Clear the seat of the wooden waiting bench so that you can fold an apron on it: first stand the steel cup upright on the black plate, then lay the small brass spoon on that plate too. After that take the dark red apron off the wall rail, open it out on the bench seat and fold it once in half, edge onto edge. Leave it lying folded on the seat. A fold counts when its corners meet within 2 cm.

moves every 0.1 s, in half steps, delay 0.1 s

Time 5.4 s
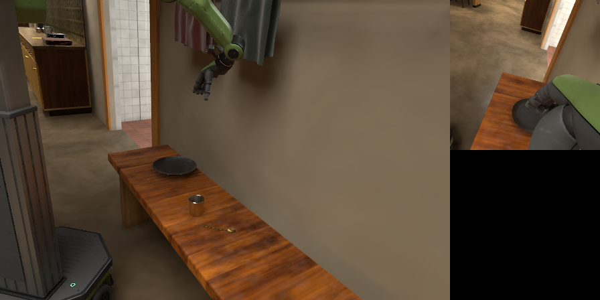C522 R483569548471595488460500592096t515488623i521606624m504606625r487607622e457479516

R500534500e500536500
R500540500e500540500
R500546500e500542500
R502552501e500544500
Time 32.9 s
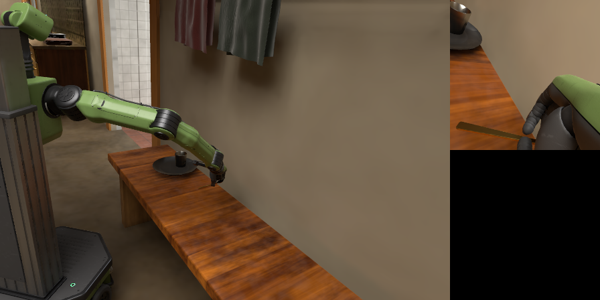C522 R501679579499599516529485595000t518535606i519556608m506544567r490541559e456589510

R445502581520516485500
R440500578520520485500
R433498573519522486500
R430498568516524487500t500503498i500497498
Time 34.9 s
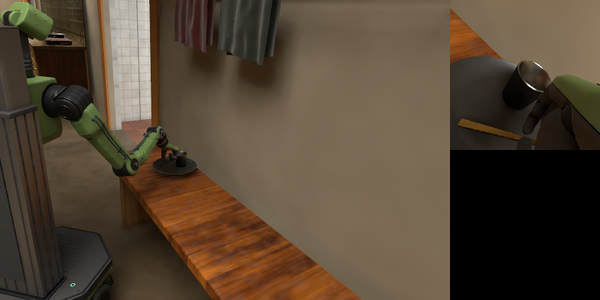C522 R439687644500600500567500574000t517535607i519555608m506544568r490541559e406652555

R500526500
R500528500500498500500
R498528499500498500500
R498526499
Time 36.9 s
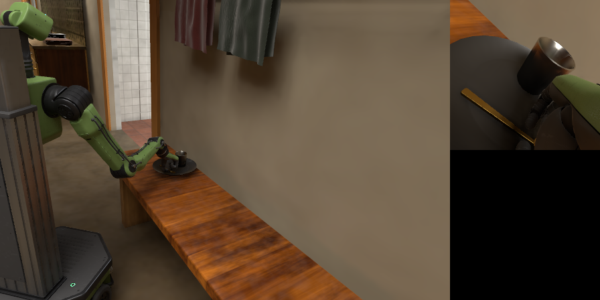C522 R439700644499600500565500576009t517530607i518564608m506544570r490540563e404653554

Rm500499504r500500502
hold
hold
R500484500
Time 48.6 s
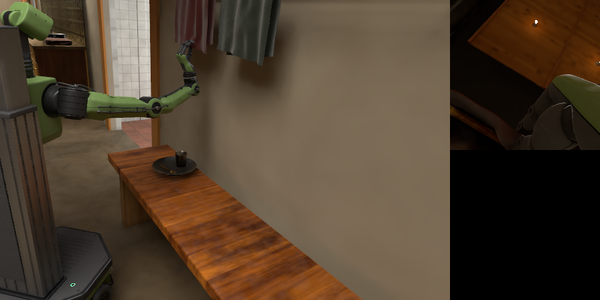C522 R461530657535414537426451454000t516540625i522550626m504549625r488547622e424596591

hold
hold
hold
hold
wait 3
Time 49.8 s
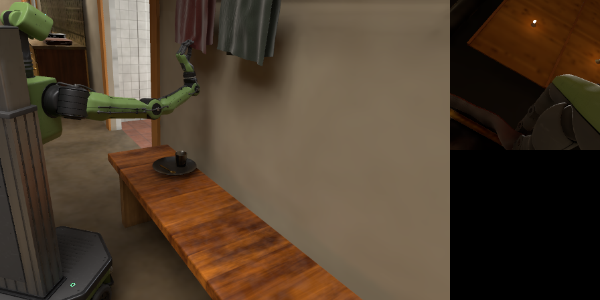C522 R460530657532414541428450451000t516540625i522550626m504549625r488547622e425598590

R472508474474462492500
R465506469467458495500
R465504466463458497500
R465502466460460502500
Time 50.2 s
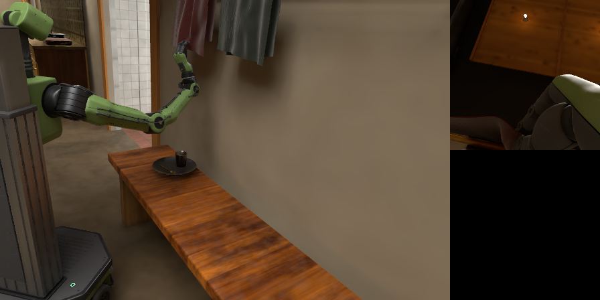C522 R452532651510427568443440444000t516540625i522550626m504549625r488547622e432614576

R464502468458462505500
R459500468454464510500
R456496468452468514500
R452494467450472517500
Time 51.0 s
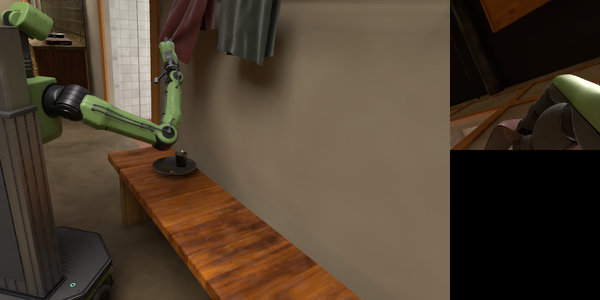C522 R432533639486484598479404481000t516540625i522550626m504549625r488547622e449613545

R419498462477494523500
R419500462488494518500
R419500462497494515500
R421500463505490511500
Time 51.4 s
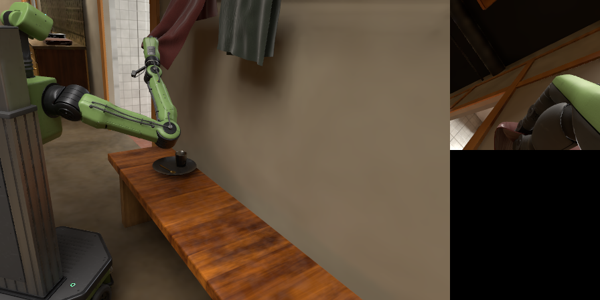C522 R412533629483496598497400495000t516540625i522551626m504549625r488547622e452608537

R420502465512484508500
R420504468519480508500
R424504470523476508500
R439502476522478507500
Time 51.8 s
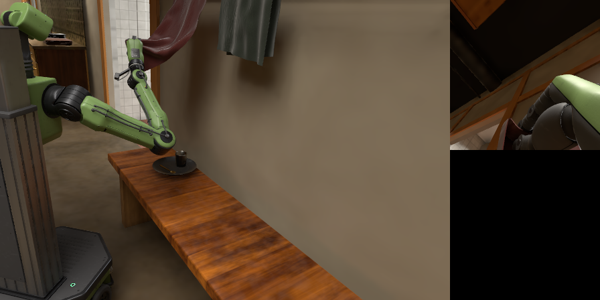C522 R397534623472485595504401485000t516540625i522550626m504549625r488547622e446618545

R459502482517484507500
R480502491509492504500
R492500497
hold
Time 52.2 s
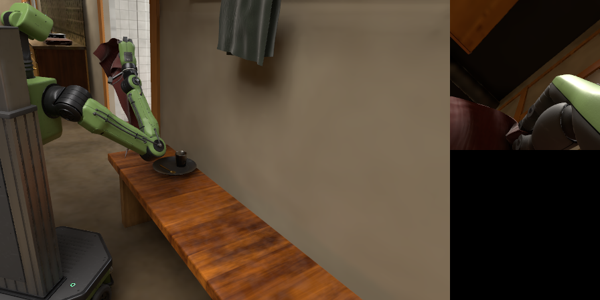C522 R389533619464474589510403476000t516540625i522550626m504549625r488547622e435631555

hold
hold
hold
hold
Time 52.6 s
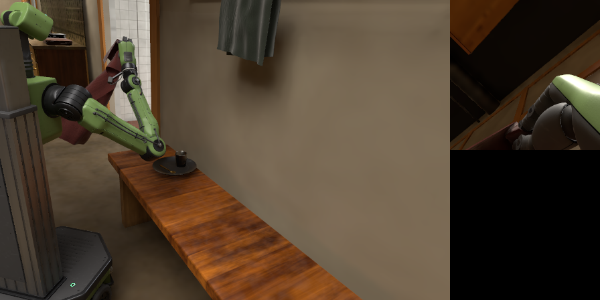C522 R389533619464474589510403476000t516540625i522550626m504549625r488547622e435630554

hold
hold
hold
hold
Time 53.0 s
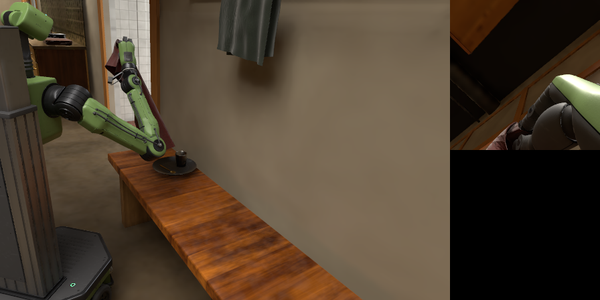C522 R389533619464474589510403476000t516540625i522550626m504549625r488547622e435630554

hold
hold
hold
hold
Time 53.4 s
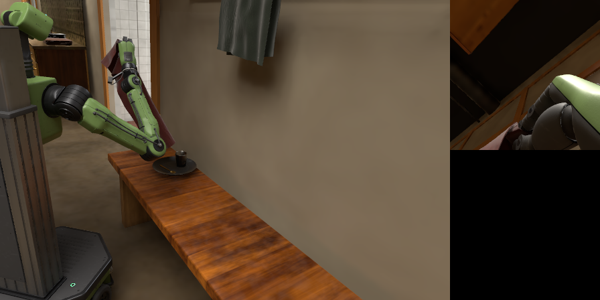C522 R389533619464474589510403476000t516540625i522550626m504549625r488547622e435630554

hold
hold
hold
hold
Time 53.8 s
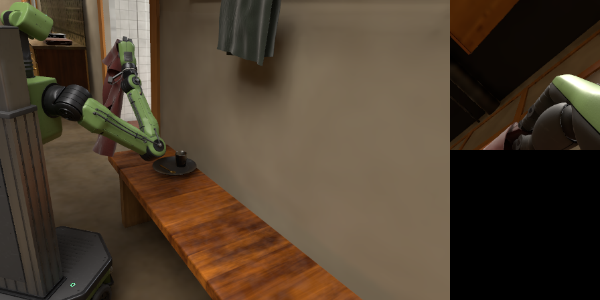C522 R389533619464474589510403476000t516540625i522550626m504549625r488547622e435630554

hold
hold
hold
hold
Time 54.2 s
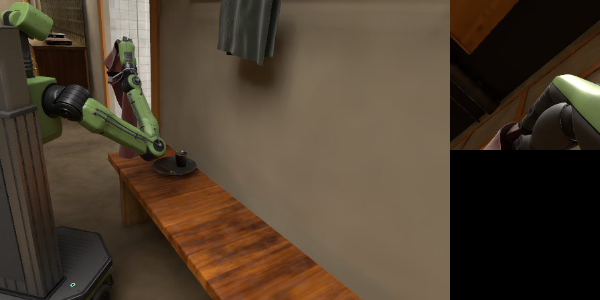C522 R389533619464474589510403476000t516540625i522550626m504549625r488547622e435630554

hold
hold
hold
hold
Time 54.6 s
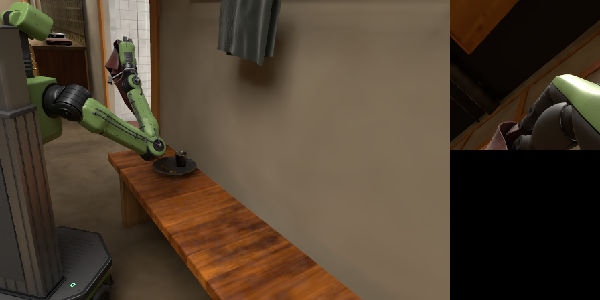C522 R389533619464474589510403476000t516540625i522550626m504549625r488547622e435630554

hold
hold
hold
hold
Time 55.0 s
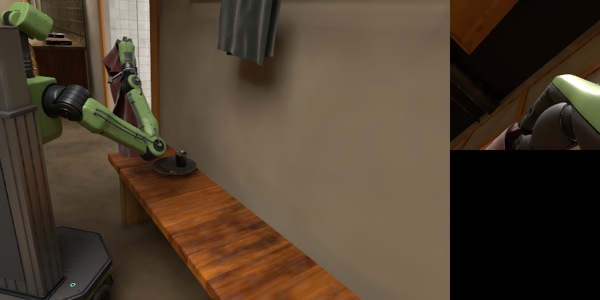C522 R389533619464474589510403476000t516540625i522550626m504549625r488547622e435630554

hold
hold
hold
hold
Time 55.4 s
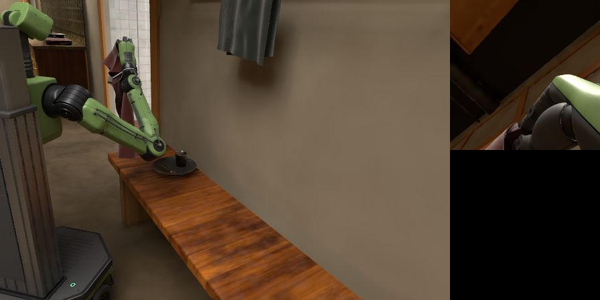C522 R389533619464474589510403476000t516540625i522550626m504549625r488547622e435630554

hold
hold
hold
hold
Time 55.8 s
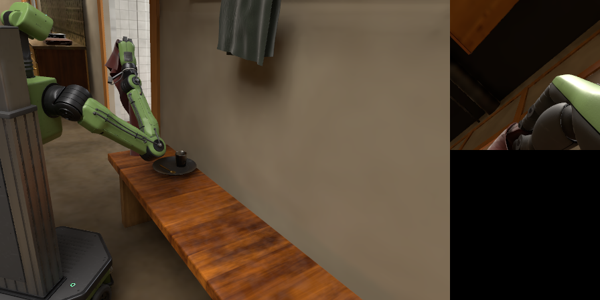C522 R389533619464474589510403476000t516540625i522550626m504549625r488547622e435630554

hold
hold
hold
hold
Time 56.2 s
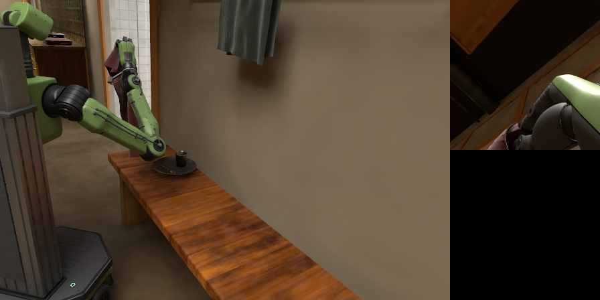C522 R389533619464474589510403476000t516540625i522550626m504549625r488547622e435630554

hold
hold
hold
hold
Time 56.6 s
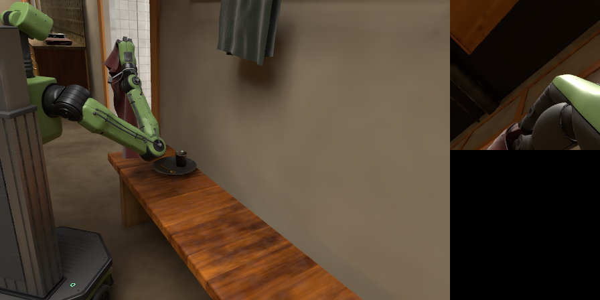C522 R389533619464474589510403476000t516540625i522550626m504549625r488547622e435630554

hold
hold
hold
hold
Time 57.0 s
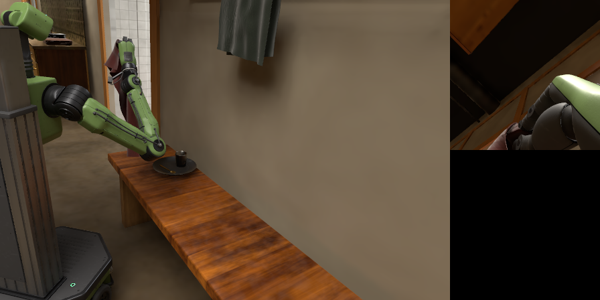C522 R389533619464474589510403476000t516540625i522550626m504549625r488547622e435630554

hold
hold
hold
hold
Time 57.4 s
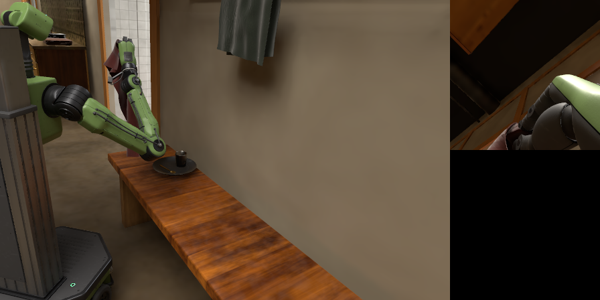C522 R389533619464474589510403476000t516540625i522550626m504549625r488547622e435630554

hold
hold
hold
hold
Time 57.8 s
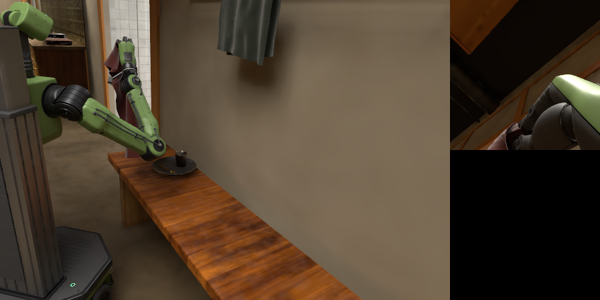C522 R389533619464474589510403476000t516540625i522550626m504549625r488547622e435630554

hold
hold
hold
hold
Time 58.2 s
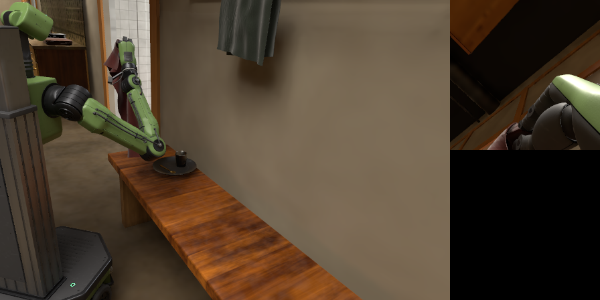C522 R389533619464474589510403476000t516540625i522550626m504549625r488547622e435630554

hold
hold
hold
hold
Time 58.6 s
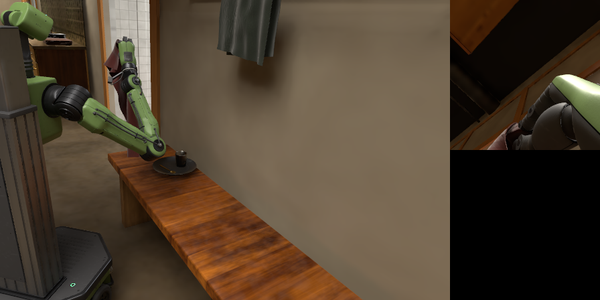C522 R389533619464474589510403476000t516540625i522550626m504549625r488547622e435630554

hold
hold
hold
hold
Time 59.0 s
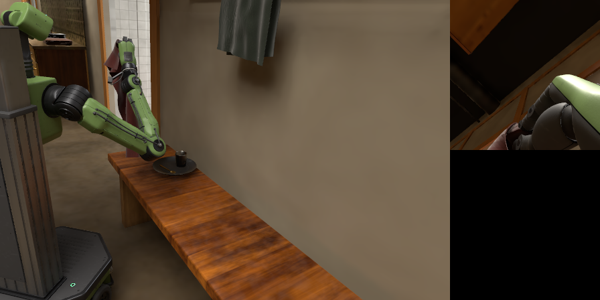C522 R389533619464474589510403476000t516540625i522550626m504549625r488547622e435630554

hold
hold
hold
hold
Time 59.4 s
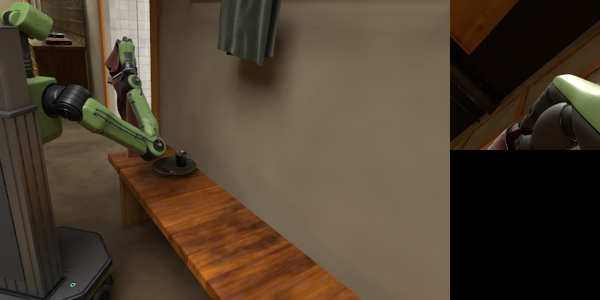C522 R389533619464474589510403476000t516540625i522550626m504549625r488547622e435630554

hold
hold
hold
hold
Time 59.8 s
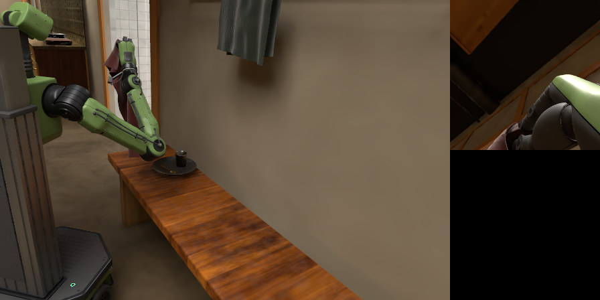C522 R389533619464474589510403476000t516540625i522550626m504549625r488547622e435630554

hold
hold
hold
hold
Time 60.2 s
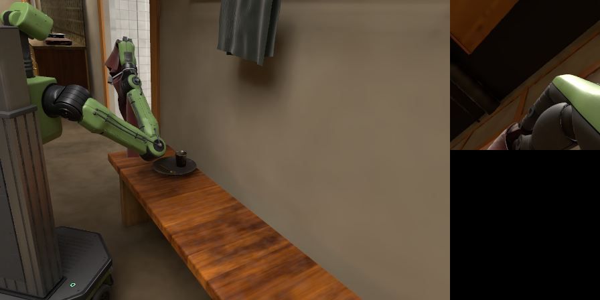C522 R389533619464474589510403476000t516540625i522550626m504549625r488547622e435630554

hold
hold
hold
hold
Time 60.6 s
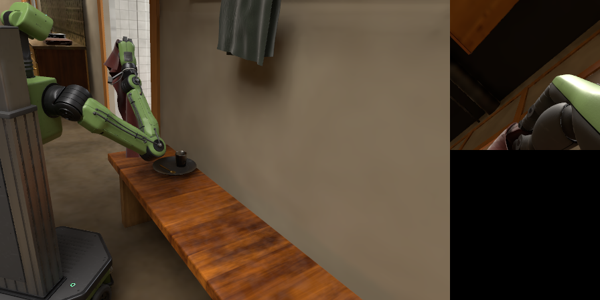C522 R389533619464474589510403476000t516540625i522550626m504549625r488547622e435630554

hold
hold
hold
hold
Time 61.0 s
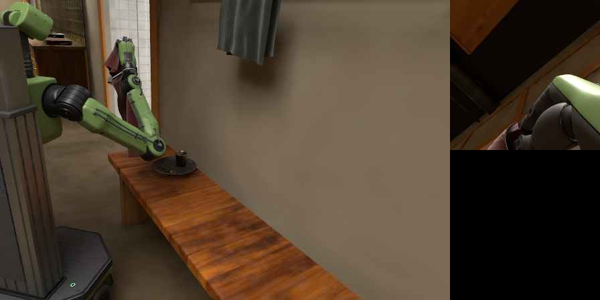C522 R389533619464474589510403476000t516540625i522550626m504549625r488547622e435630554

hold
hold
hold
hold
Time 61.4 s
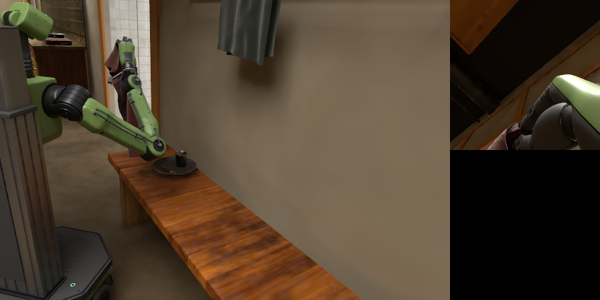C522 R389533619464474589510403476000t516540625i522550626m504549625r488547622e435630554

hold
hold
hold
hold
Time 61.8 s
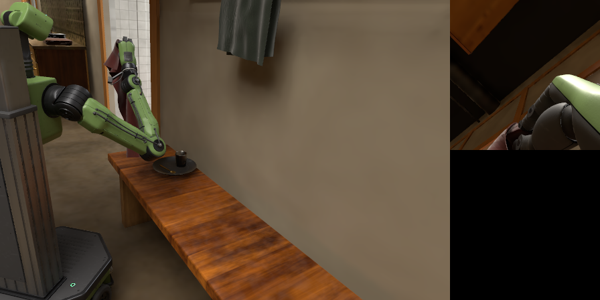C522 R389533619464474589510403476000t516540625i522550626m504549625r488547622e435630554

hold
hold
hold
hold
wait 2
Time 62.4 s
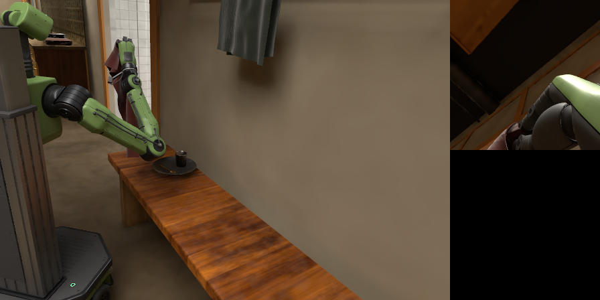C522 R389533619464474589510403476000t516540625i522550626m504549625r488547622e435630554

hold
hold
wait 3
R508500503495496497500
R517498504490492490500
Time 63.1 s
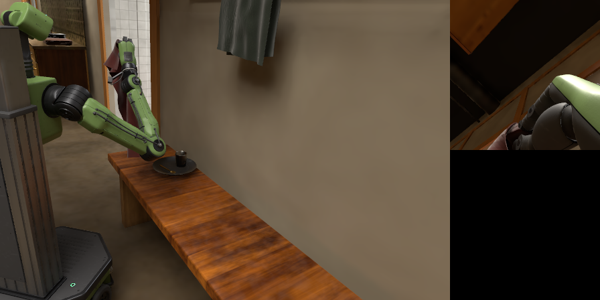C522 R389533619463474589509403476000t516540625i522550626m504549625r488547622e435630554

R528496505480490487500
R537496506472488484500
R548494508468488483500
R555494508465488484500
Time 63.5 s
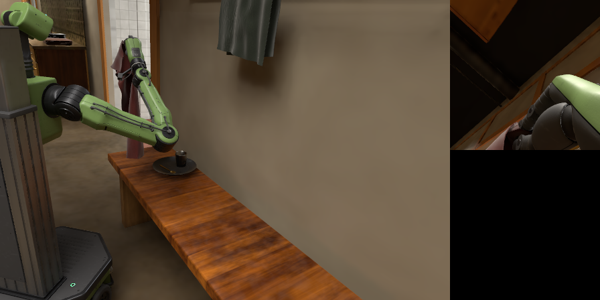C522 R396534621454494589500400493000t516540625i522550626m504549625r488547622e450612539

R558496508464490485500
R560498504464492485500
R559498502467494485500
R558498496470496484500
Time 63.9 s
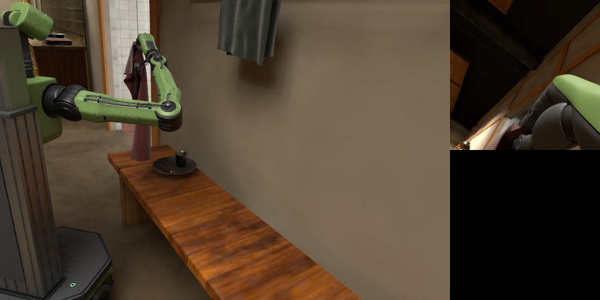C522 R408534622449523583487403519000t516541625i522551626m504549625r488547622e458583519

R558498493471498483500
R557500490471500483500
R556504489474500482500
R556506489474500482500
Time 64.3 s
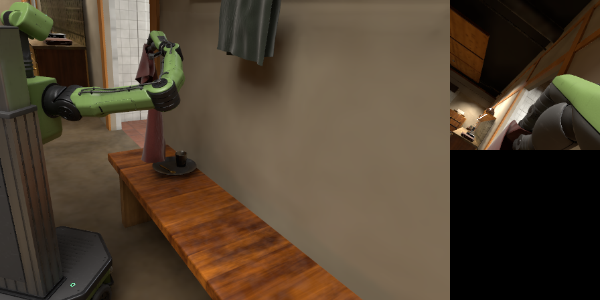C522 R423535620453549573473413541000t516541625i522551626m504549625r488547622e454559509

R556508489474502482500
R554508488475502483500
R552510487475500483500
R553512485477500484500
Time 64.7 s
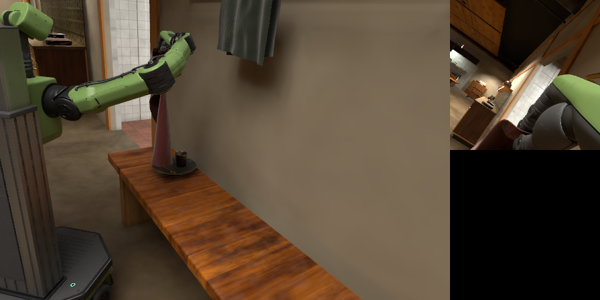C522 R434538617459566563464425555000t516541625i522551626m504549625r488547622e450549508

R545510487479500488500
R535508488484500492500
R519504493490500493500
hold
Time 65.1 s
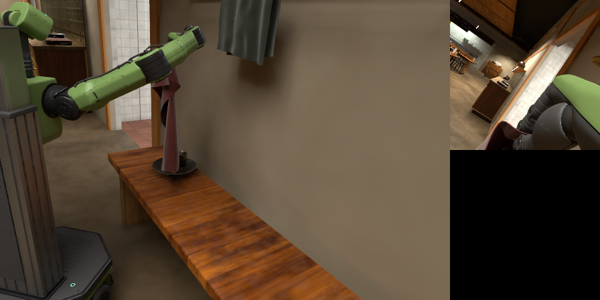C522 R443540614464577553458436564000t516541625i522551626m504549625r488547622e447540511

hold
hold
hold
hold
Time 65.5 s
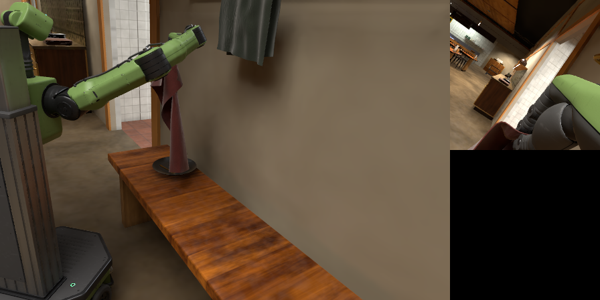C522 R443540614465578553458437565000t516541625i522551626m504549625r488547622e446539511

hold
hold
hold
hold
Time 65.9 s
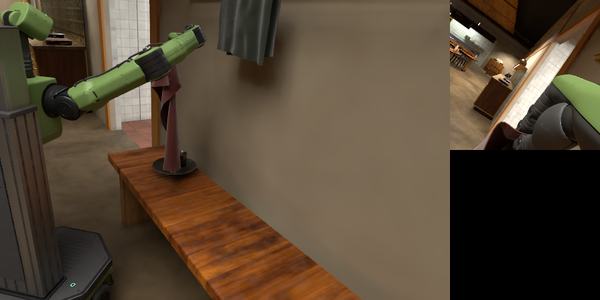C522 R443540614465578553458437565000t516541625i522551626m504549625r488547622e446539511

hold
hold
hold
hold
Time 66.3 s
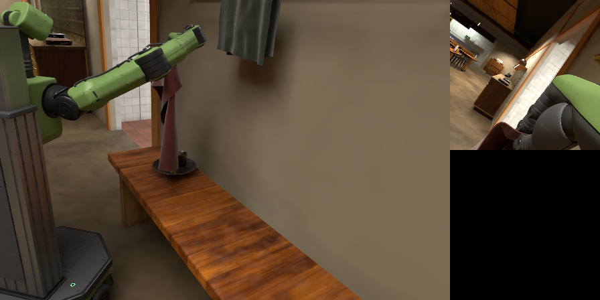C522 R443540614465578553458437565000t516541625i522551626m504549625r488547622e446539511

hold
hold
hold
hold
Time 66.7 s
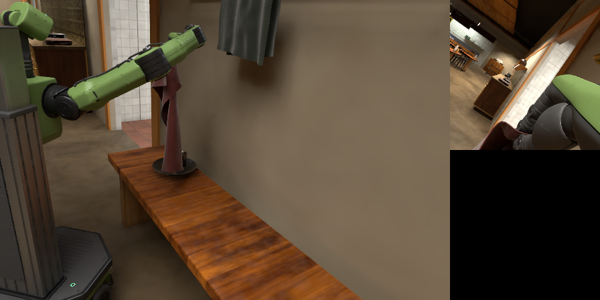C522 R443540614465578553458437565000t516541625i522551626m504549625r488547622e446539511

hold
hold
hold
hold
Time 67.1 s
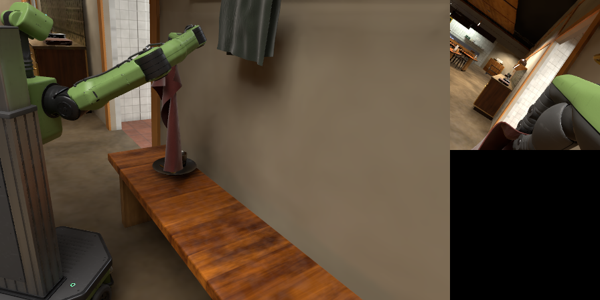C522 R443540614465578553458437565000t516541625i522551626m504549625r488547622e446539511

hold
hold
hold
hold
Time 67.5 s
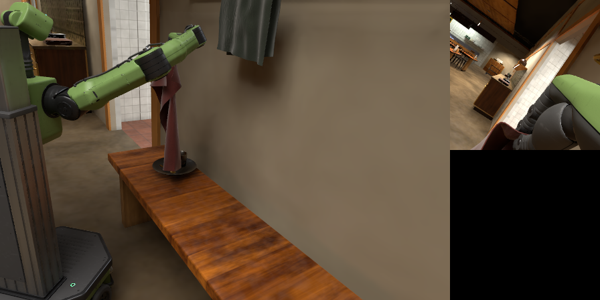C522 R443540614465578553458437565000t516541625i522551626m504549625r488547622e446539511

hold
hold
hold
hold
